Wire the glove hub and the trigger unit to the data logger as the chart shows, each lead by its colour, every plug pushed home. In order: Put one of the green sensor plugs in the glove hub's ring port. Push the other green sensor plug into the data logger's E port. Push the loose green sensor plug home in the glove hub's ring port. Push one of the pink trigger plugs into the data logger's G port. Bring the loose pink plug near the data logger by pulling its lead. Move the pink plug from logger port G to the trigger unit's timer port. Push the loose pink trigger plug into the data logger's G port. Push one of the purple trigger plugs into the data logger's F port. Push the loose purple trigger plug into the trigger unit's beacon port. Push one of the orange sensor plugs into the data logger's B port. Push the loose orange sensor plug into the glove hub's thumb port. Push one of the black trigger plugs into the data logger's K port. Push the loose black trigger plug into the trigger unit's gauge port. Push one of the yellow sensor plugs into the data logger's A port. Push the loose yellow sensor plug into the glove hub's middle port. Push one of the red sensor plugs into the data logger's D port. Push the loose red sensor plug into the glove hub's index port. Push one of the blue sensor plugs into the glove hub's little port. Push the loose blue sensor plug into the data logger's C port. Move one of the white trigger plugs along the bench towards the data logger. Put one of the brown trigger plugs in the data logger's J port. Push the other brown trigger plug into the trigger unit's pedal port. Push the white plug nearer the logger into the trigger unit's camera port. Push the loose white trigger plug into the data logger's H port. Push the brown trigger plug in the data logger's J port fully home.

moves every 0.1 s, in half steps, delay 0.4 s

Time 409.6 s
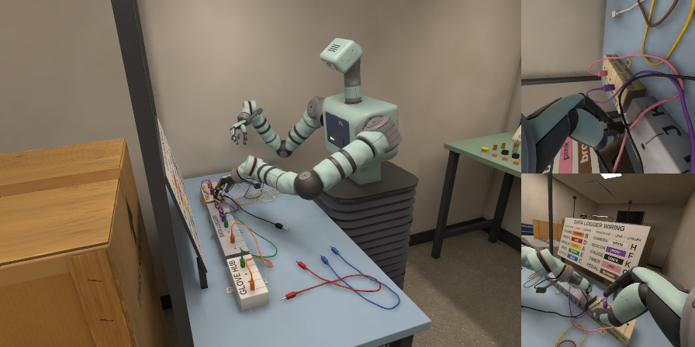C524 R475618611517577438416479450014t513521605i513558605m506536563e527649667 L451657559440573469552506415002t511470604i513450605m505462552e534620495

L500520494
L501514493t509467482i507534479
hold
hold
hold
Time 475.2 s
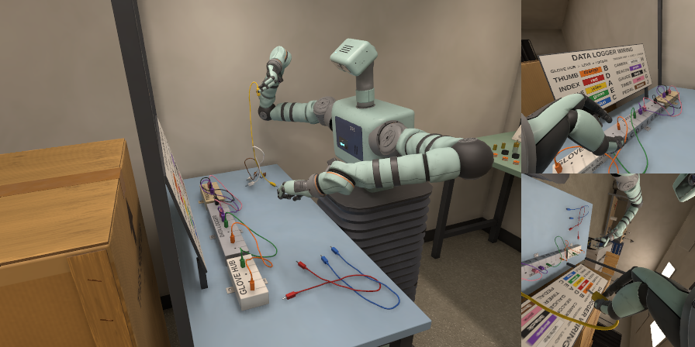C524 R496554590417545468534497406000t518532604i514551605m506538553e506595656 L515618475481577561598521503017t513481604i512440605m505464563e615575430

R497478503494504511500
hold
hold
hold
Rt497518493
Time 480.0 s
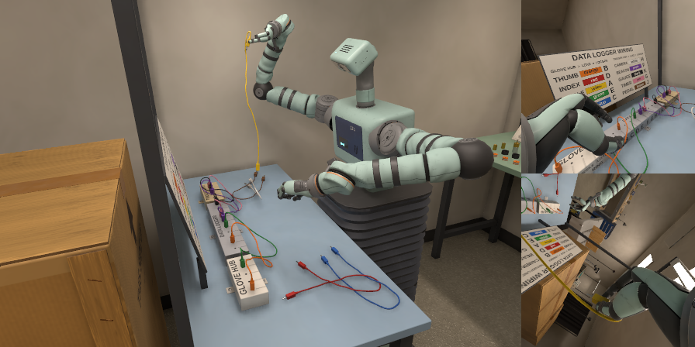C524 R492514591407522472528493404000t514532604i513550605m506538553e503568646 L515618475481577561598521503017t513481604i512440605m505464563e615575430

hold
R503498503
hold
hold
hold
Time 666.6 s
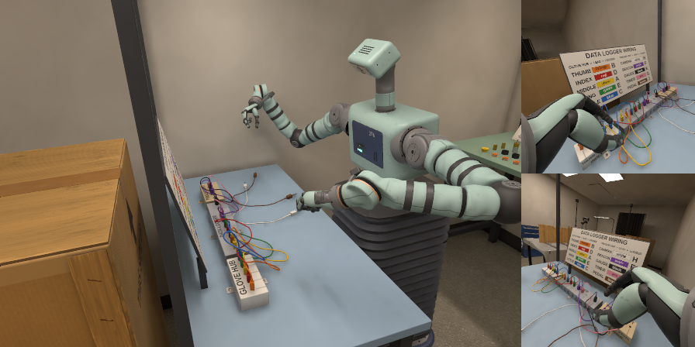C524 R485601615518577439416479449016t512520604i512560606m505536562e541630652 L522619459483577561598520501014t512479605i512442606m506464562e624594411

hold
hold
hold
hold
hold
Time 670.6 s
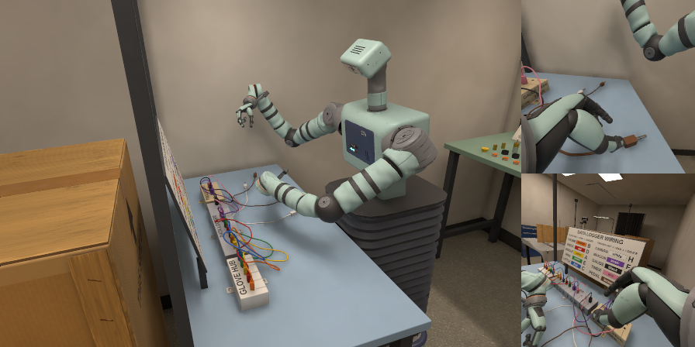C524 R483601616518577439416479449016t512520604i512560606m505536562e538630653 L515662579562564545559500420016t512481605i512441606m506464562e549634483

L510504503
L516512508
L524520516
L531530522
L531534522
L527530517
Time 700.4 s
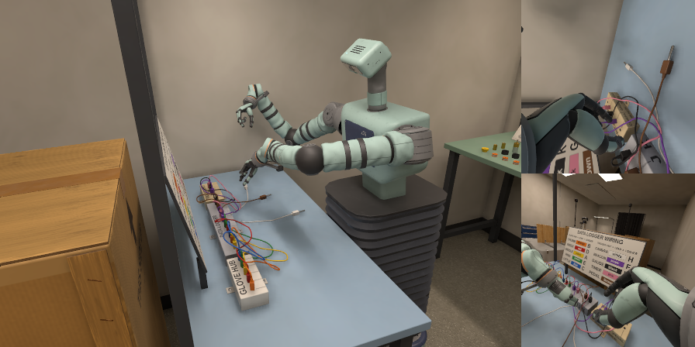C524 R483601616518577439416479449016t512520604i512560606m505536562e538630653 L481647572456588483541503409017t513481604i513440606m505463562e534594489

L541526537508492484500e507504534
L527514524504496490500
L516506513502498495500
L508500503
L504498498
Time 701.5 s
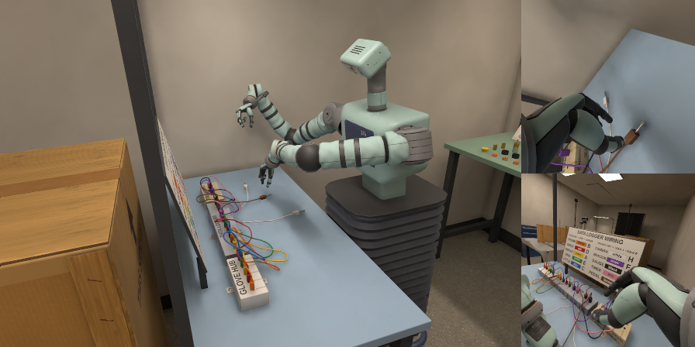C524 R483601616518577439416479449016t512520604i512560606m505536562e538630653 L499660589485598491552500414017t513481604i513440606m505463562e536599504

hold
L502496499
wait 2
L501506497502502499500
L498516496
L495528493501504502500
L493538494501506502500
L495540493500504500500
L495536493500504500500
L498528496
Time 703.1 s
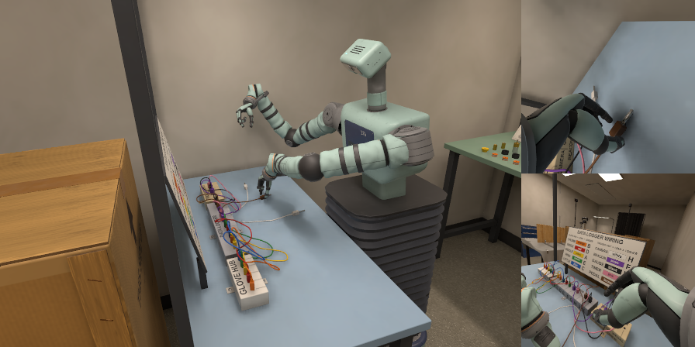C524 R483601616518577439416479449016t512520604i512560606m505536562e538630653 L497674588485599492547500412017t513481604i513440606m505463562e539608505

hold
hold
Lt500498500i500504500
Lt500495500i500506500
Li500506500
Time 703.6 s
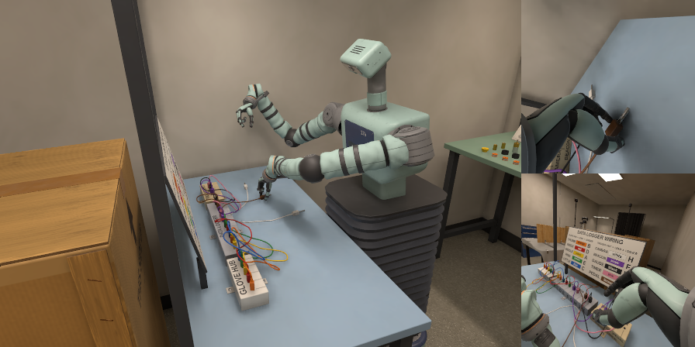C524 R483601616518577439416479449016t512520604i512560606m505536562e538630653 L496675588485599492547500412017t513481604i513440606m505463562e539609505

Lt500495500i500507500
Lt500496500i501507500
Lt500496500i501507500
Lt500496500i501507499
L504498498t500496499i501507498
Lt501487496i502515494m500500498
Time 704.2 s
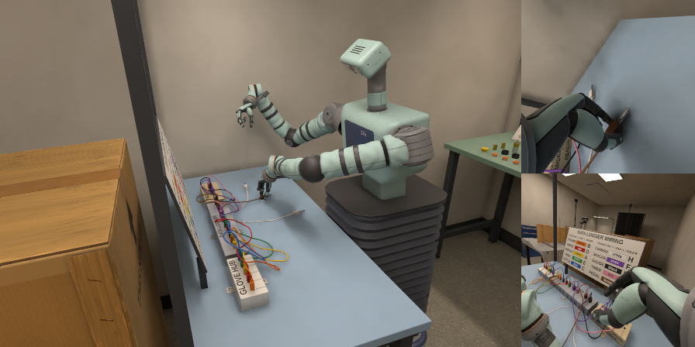C524 R483601616518577439416479449016t512520604i512560606m505536562e538630653 L496675588485599492547500412007t513475604i513448606m505463562e539609505

Lt502478491i504522489m500500497
L504496498t502475489i504523488
L504490498t503475490i505524489m500500497
L504482498
L507476495500508500500i504524488m500500497
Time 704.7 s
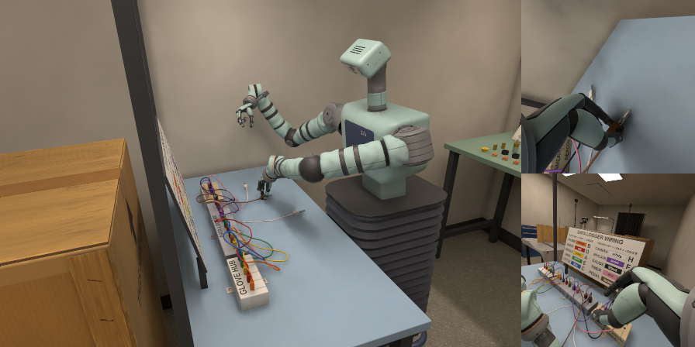C524 R483601616518577439416479449016t512520604i512560606m505536562e538630653 L497675588485599492547500412004t513474605i513452605m505463561e539609505

L511474491500518500500
L517480484500530500500
L522488480500542500500m500500498
L525494477500548500500
L527496476500550500500
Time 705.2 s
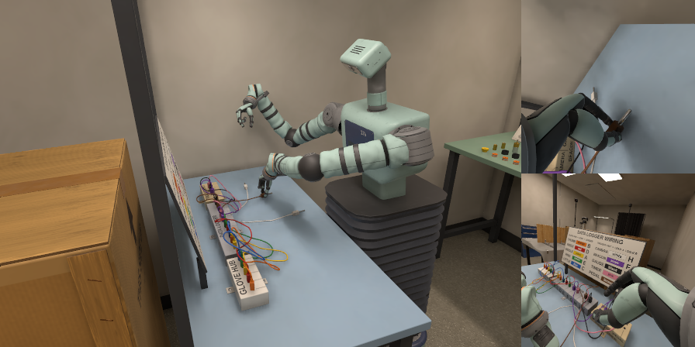C524 R483601616518577439416479449016t512520604i512560606m505536562e538630653 L498671587484599493541500409004t513474604i514453606m505463557e538606502

L527498476500552500500m500500498
L528498478500552500500
L528498478499552498500
L527498476499552498500
L525498477500550500500
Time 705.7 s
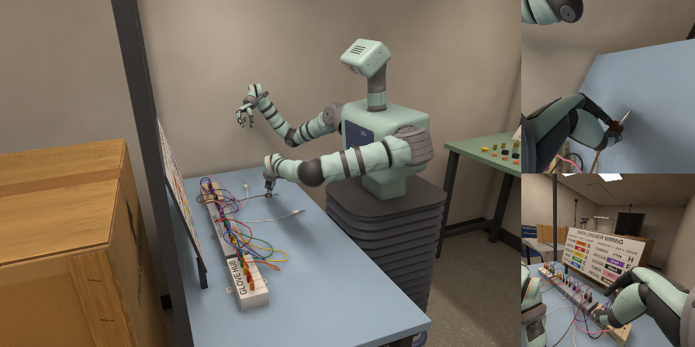C524 R483601616518577439416479449016t512520604i512560606m505536562e538630653 L503669582482598500498500400004t513474604i514453606m505463555e537609493

L524502479500546500500
L520510485499532498500
L511516491499520498500
L507516495
L503512497
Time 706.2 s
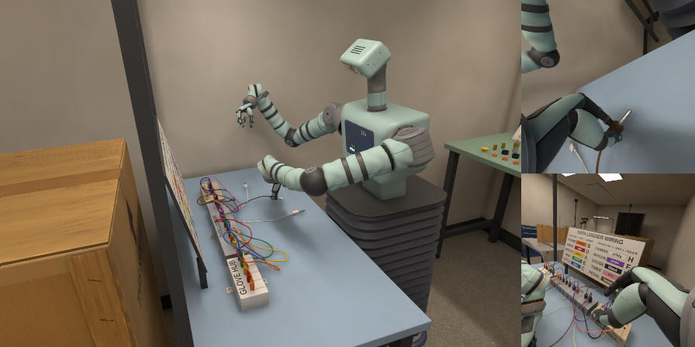C524 R483601616518577439416479449016t512520604i512560606m505536562e538630653 L510670576484598508452500412004t513474604i514453606m505463553e539615490

hold
hold
L504498498
hold
hold
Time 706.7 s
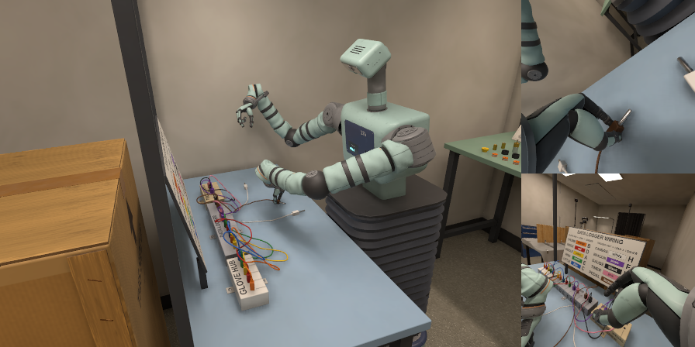C524 R483601616518577439416479449016t512520604i512560606m505536562e538630653 L511674575486599510445500417004t513474604i514453606m505463553e540618492

hold
Lt502487496i502512495
Lt500499500i500501500
Lt500501500i500499500
Lt500502500i500499500
Lt500502499i500499499
Lt500502500i500498500
Lt500508500i500490499m500500502
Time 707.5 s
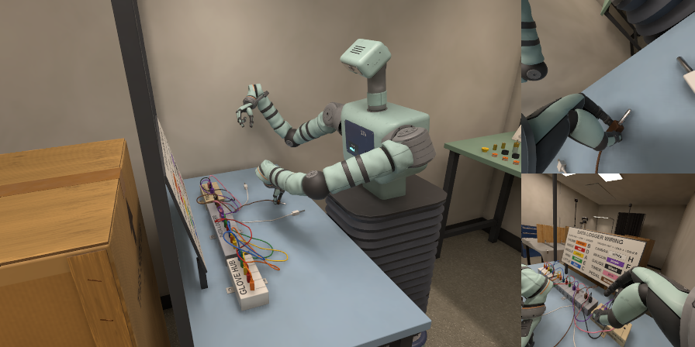C524 R483601616518577439416479449016t512520604i512560606m505536562e538630653 L511674575486599509445500417005t513475605i514451606m505463553e540618492

Li499490499m500501506
Lt500504500
Lt500499500i499497500m500500505
Lm500500504
hold
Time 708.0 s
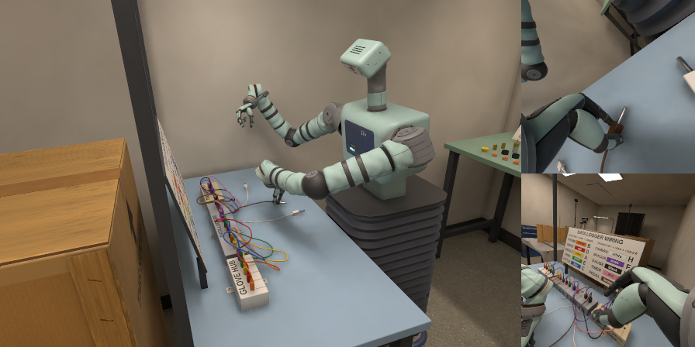C524 R483601616518577439416479449016t512520604i512560606m505536562e538630653 L511674575486599509445500417013t513480605i514445606m505463554e540618492

L502494499m500500502
L502490499
L504478498e493484499
L504462498
L502450499
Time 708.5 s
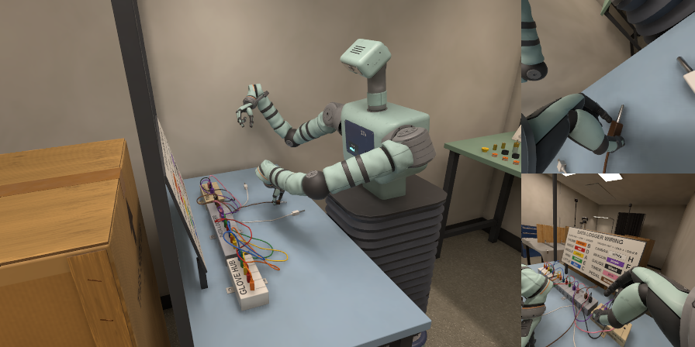C524 R483601616518577439416479449016t512520604i512560606m505536562e538630653 L511674575486599509445500417016t513481605i513440605m505464562e540617492

L502444499
L504450498
L504464498
L501478497
hold
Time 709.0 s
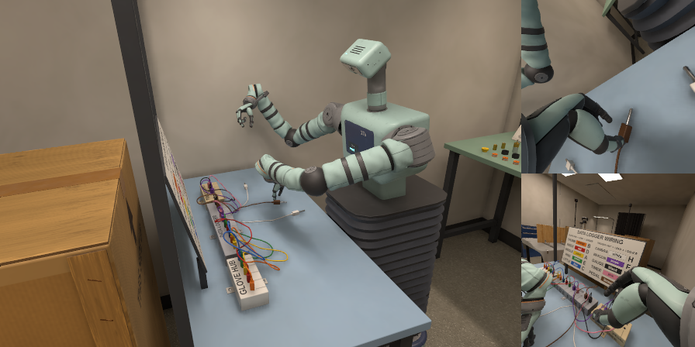C524 R483601616518577439416479449016t512520604i512560606m505536562e538630653 L511665575486599509445500416016t513481605i513440605m505464562e537611490

L504496498
hold
hold
L503492486499494498500
L504486468498486494500
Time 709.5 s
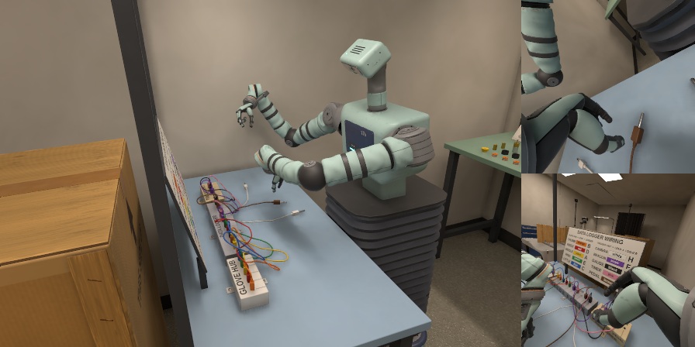C524 R483601616518577439416479449016t512520604i512560606m505536562e538630653 L511659575486599509445500417016t513481605i513440605m505464562e537608489

L506478446498474490500
L507470423498462486500e504472414
L509464401499454481500e512464393
L511460390499448477500e524464384
L510458388503444475500e537464385
L509458390505444476500
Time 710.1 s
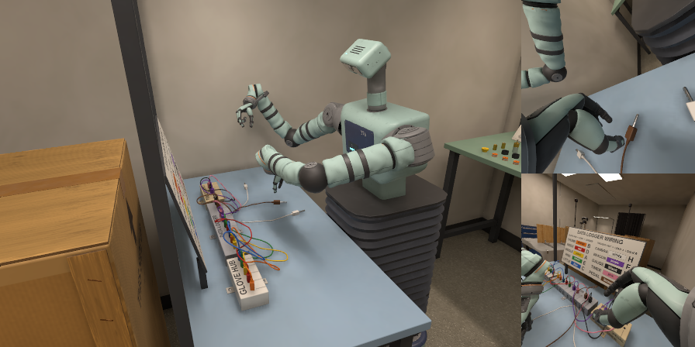C524 R483601616518577439416479449016t512520604i512560606m505536562e538630653 L512656566490599506458501409016t513481605i513440605m505464562e537604475

L509462395507444475500
L510466399510444477500
L509464401511442478500
L508464404513442479500
L509468406516442481500
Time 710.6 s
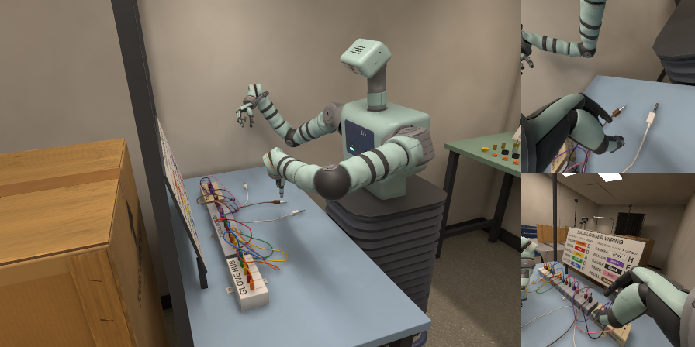C524 R483601616518577439416479449016t512520604i512560606m505536562e538630653 L514645536507599508510507401016t513481605i513440605m505464562e548594444

L511468407519444483500
L512468404521444487500e599468446
L512466402521444489500
L513466401520448492500
L515464399519452494500
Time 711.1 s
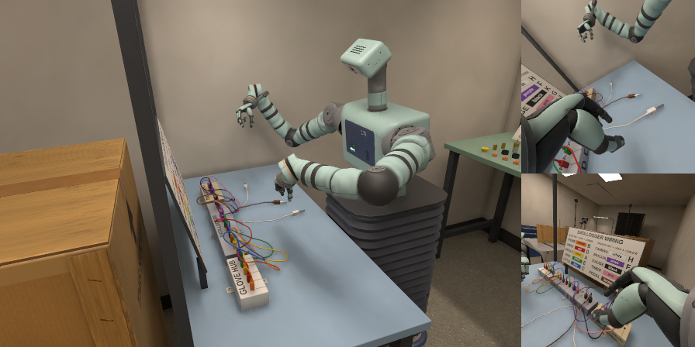C524 R483601616518577439416479449016t512520604i512560606m505536562e538630653 L516636510516594529563512423016t513481605i513440605m505464562e572587422

L515462394520454496500
L514462393519456499500
L513466401516460502500
L511470416514466503500
L507478439510478503500
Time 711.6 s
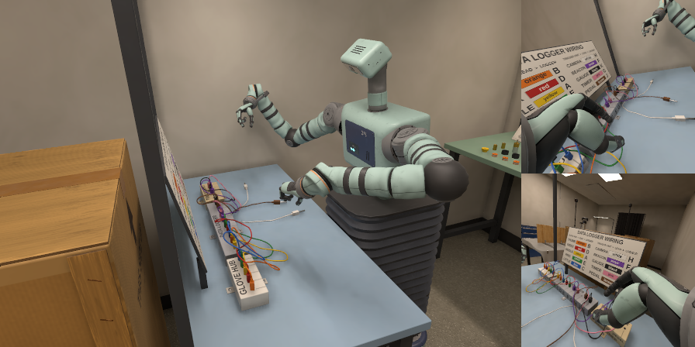C524 R483601616518577439416479449016t512520604i512560606m505536562e538630653 L519627483502585552593518467016t513481605i513440605m505464562e603577413

L506486463506486500500
L504494483
L502496495500498500500
hold
L503498501
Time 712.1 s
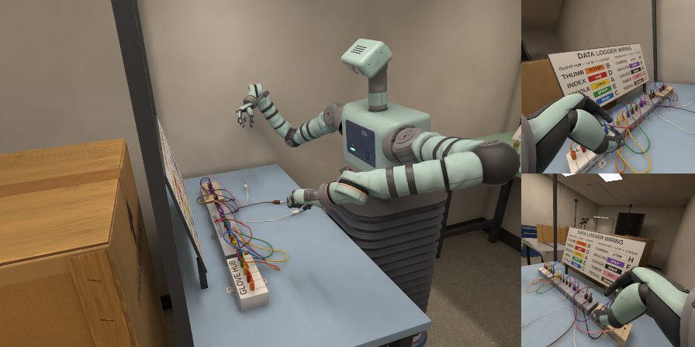C524 R483601616518577439416479449016t512520604i512560606m505536562e538630653 L521619460483577561598521500016t513481605i513440605m505464562e619571414

hold
R501496493
R501494476501500497500e501492508
R500494452503500497500e508482520
R499500429503502497500e510476524
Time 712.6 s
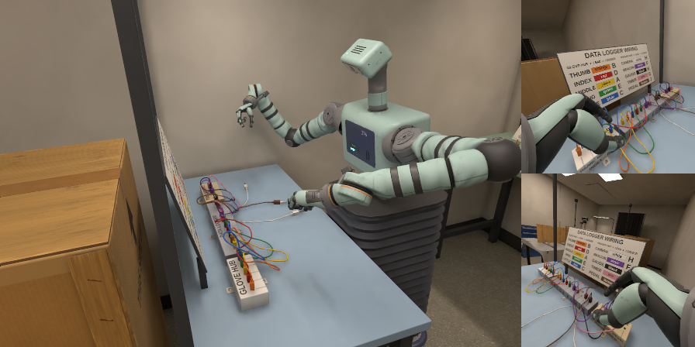C524 R483601616518577439416479449016t512520604i512560606m505536562e538630653 L521618459483577561598521502016t513481605i513440605m505464562e620571415

R500510411501502497500e511470528
R502524404e515466531
R506538404498502501500e517462530
R513548410497502503500e518462527
R521552424496500506500e516466524
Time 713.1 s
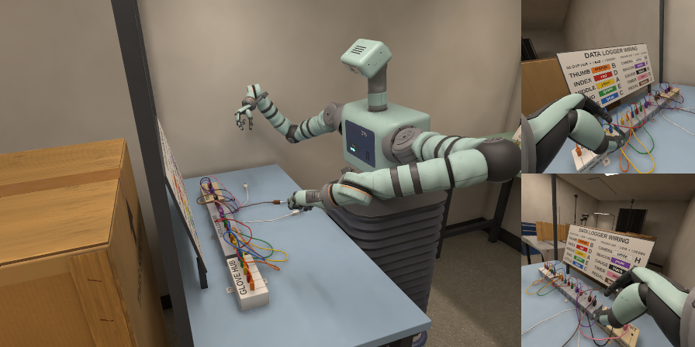C524 R482602600520578441416483449016t512520604i512560606m505536562e540624658 L521619459483577561598520502016t513481605i513440605m505464562e620571415

R524548443495498504500e515472520
R523538460494498502500e510478513
R517522478e505486507
R510508492e503496503
R504500498
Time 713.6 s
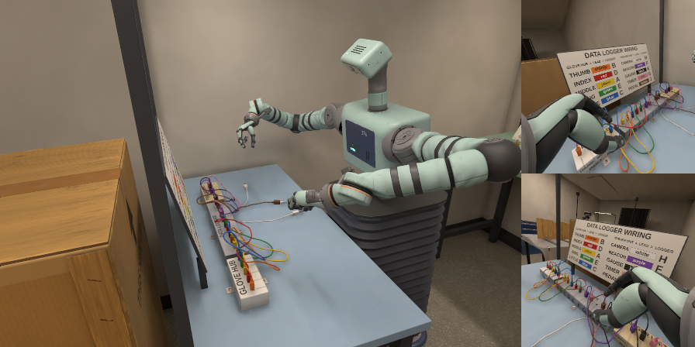C524 R485615578519578440416481449016t512520604i512560606m505536562e544614665 L521619459483577561598520502016t513481605i513440605m505464562e620571414

hold
hold
hold
hold
hold
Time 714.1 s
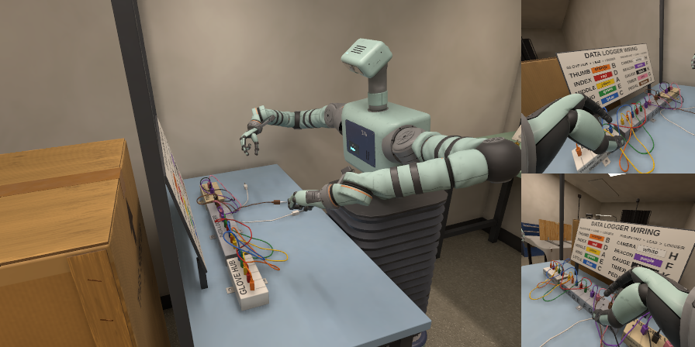C524 R487618575518577439416480449016t512520604i512560606m505536562e545612666 L521619459483577561598521502016t513481605i513440605m505464562e620571414

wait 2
R505510502499492498500
R508528503498484496500
R512552504498472490500
R517572504500458485500
R519586503501446482500
R520592502502440480500
R522590502505442481500
R522586500506448482500
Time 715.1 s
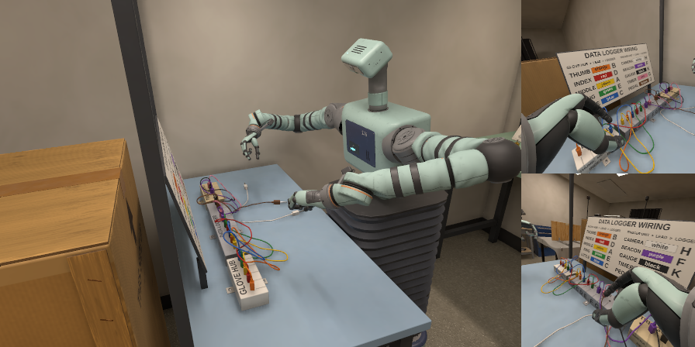C524 R490628575533575443425484436016t512520604i512560606m505536562e544620663 L521619459483577561598521502016t513481605i513440605m505464562e620571414

R522576500507456486500
R520562501507466491500
R513542501507478495500
R509524501504488498500
R505510502502494499500
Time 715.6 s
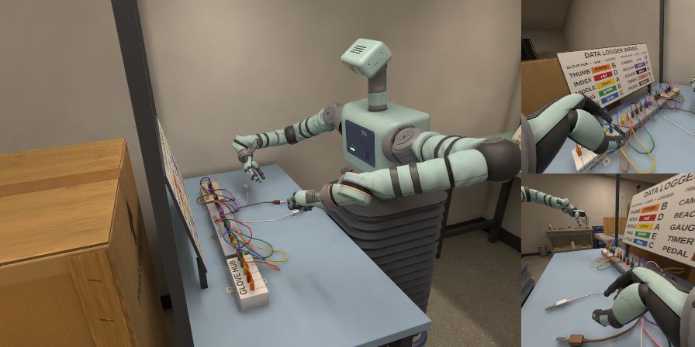C524 R496653576569566472466496406016t512520604i512560606m505536562e533628649 L521619459483577561598520502016t513481605i513440605m505464562e620570415

hold
hold
hold
hold
hold
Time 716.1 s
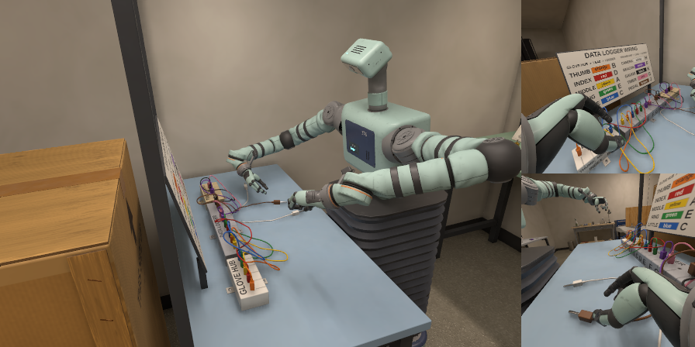C524 R499662577575564486482500402016t512520604i512560606m505536562e530630645 L521619459483577561598521502016t513481605i513440605m505464562e620570415

hold
R508504499
R518512497500498500500
R530522494500494500500
R538530493500492500500
R536532494500494500500
R528532495500494500500e514526492
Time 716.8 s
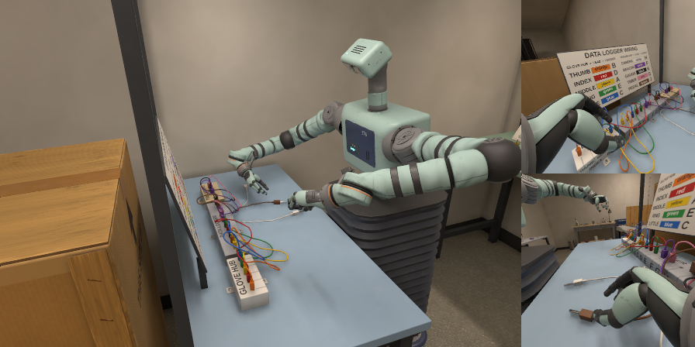C524 R501663577575564486482500402016t512520604i512560606m505536562e531630645 L521619459483577561598520502016t513481605i513440605m505464562e620570415

R516528498
R508520499
R504514500
R503508501
hold
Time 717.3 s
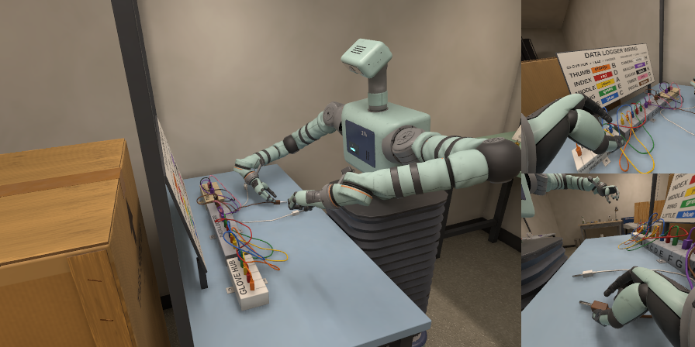C524 R508672575576564491488500401016t512520604i512560606m505536562e535636644 L521619459483577561598520502016t513481605i513440605m505464562e620571415

hold
R500498500
hold
Rt500502500i500496500
Rt500504500i500494500
Rt500504500i500494500
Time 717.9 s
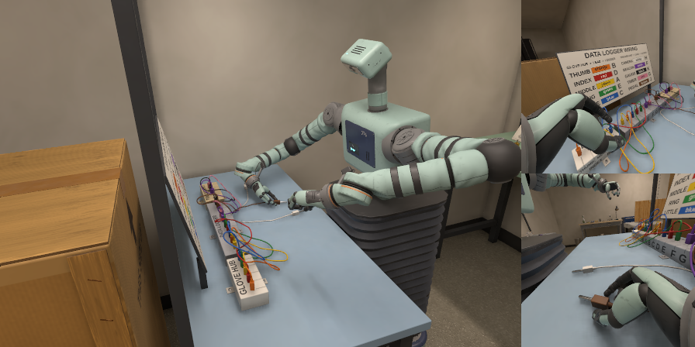C524 R509675575576564491488500401016t512520604i512560606m505536562e535637644 L521619459483577561598521502016t513481605i513440605m505464562e620571415

Rt500504500i500493500
Rt500504500i501493500
Ri501493499
Rt500503500i501493499
Rt501504499i501494498
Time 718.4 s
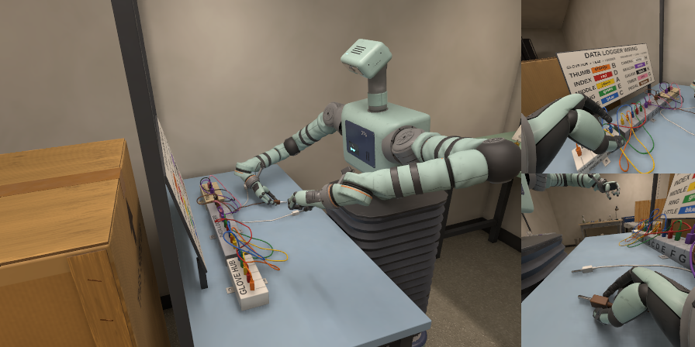C524 R509675575576564491488500401010t512523604i512555606m505536562e535637643 L521619459483577561598521502016t513481605i513440605m505464562e620571415

Rt501514496i502486495m500500498
Rt503522491i504479490m500500497
Rt503524490i505478489
Rt503524490i505477489m500500497
Rm500500497
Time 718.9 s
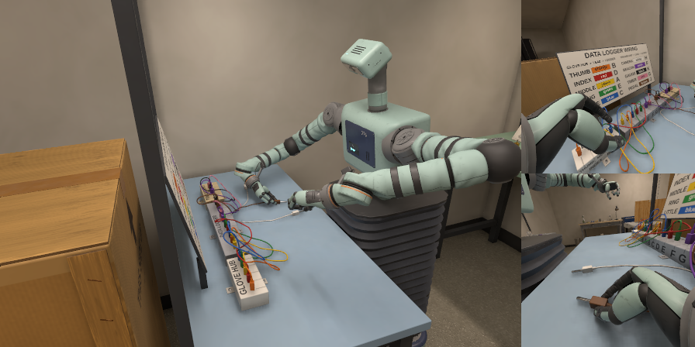C524 R509675575576564491488500401005t513525605i513549606m505536562e535637644 L521619459483577561598521502016t513481605i513440605m505464562e620571415

hold
Rm500500497
hold
hold
R503490501m500500498
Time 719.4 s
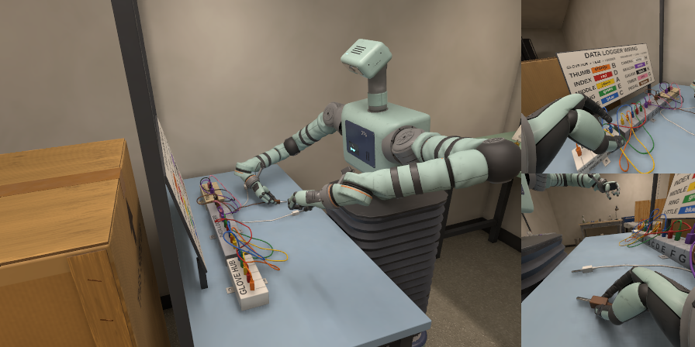C524 R509675575576564491488500401003t513527604i513548605m505537557e535637644 L521619459483577561598521502016t513481605i513440605m505464562e620571415

R503478501
R503464501
R500452500m500501498
R496438502500500506500
R492424501500500515500
R486410503501500528500
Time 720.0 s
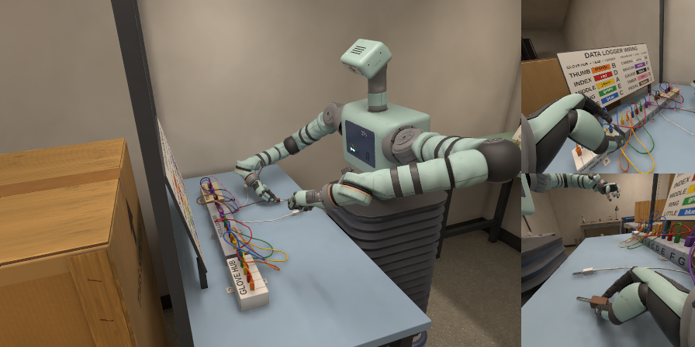C524 R509671575576564491488500401003t513527604i513548605m505537554e535636645 L521619459483577561598521502016t513481605i513440605m505464562e620571415

R482400503502500536500
R479394502503500540500e483450518
R477392503502500540500
R477394503502500540500
R477394503502498542500
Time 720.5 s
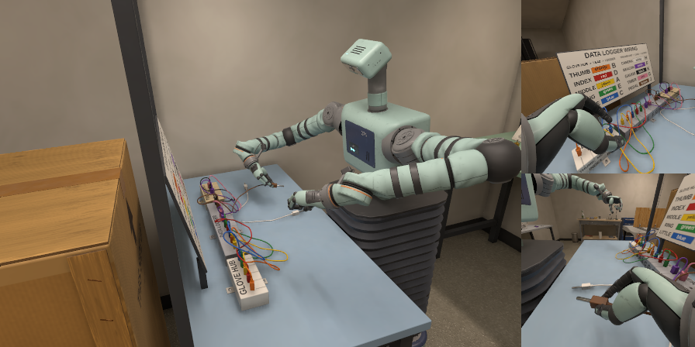C524 R505650575561579492487499401003t513527604i513548605m505538553e532624652 L521619459483577561598521502016t513481605i513440605m505464562e620571415

R478394505502496542500
R476396505502492542500e479448496
R474396504501488545500e475454487
R472398505500486548500
R473400507498486548500
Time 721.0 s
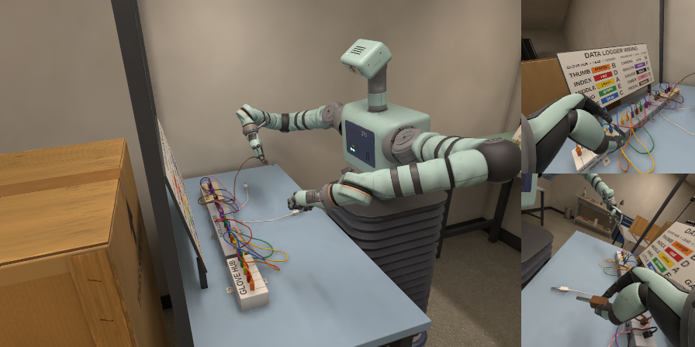C524 R497621576525597495490497401003t513527604i513548605m505538553e527608655 L521619459483577561598521502016t513481605i513440605m505464562e620571415

R473400507496484549500
R473400509496484547500
R473402509495486545500e481478480
R475412513493488546500e483490481
R475432519493488542500e491502489
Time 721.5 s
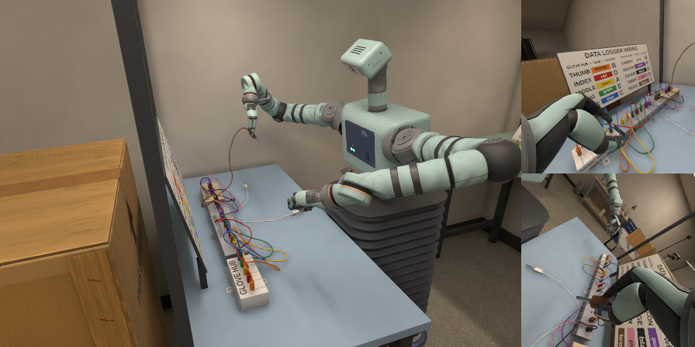C524 R487593577480598495505495400003t513527604i513548606m505538553e521595652 L521619459483577561598520502016t513481605i513440605m505464562e620571415

R483476537495492530500e503524503
R491522556499496518500
R494558570502498510500
R496576575504500505500
R499584576505500502500e549580523
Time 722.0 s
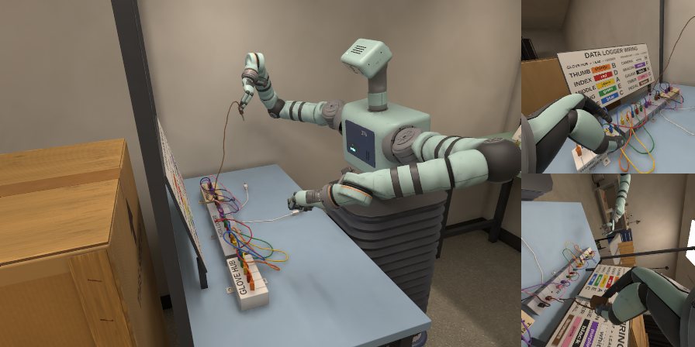C524 R479574582446583485518495402003t513527604i513548606m505538553e519594649 L521619459483577561598521502016t513481605i513440605m505464562e620571415

R497584572e547580513
R489580558504500500500e538570504
R479576543504500500500e525560492
R466570523503500501500e508552477
R457564507503498501500e495546467
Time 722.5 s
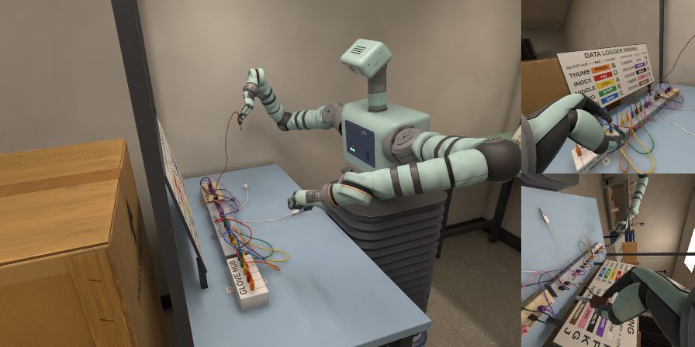C524 R477594602441579486520497402003t513527604i513548606m505538553e532614657 L521618459483577561598521502016t513481605i513440605m505464562e620571415

R454560499e488540461
R454560497501498502500
R454560499501496502500
R452560500501498502500
R452558498501498502500
